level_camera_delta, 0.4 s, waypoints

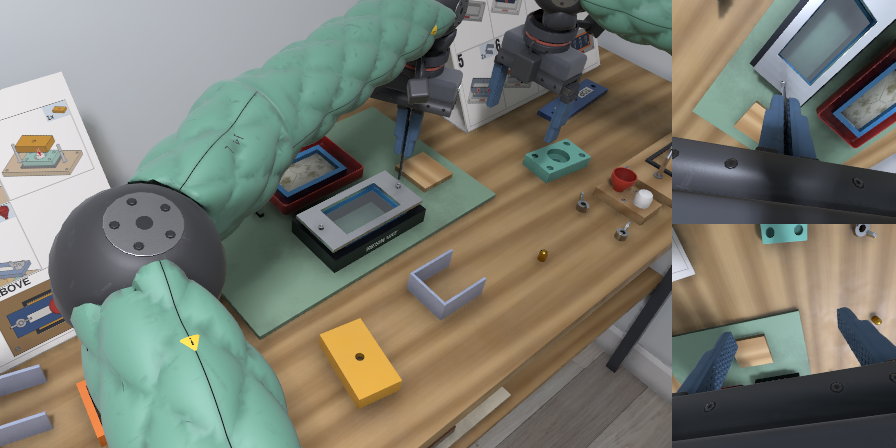R 313 530 785, 0 100 0, 64 0 -77, 100. L 130 539 710, -2 100 -6, -93 1 36, 4. Base. Camera 667, 4 70 71, 100 -6 0

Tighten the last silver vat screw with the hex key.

R500500500 L500498500501396501496 B500500500
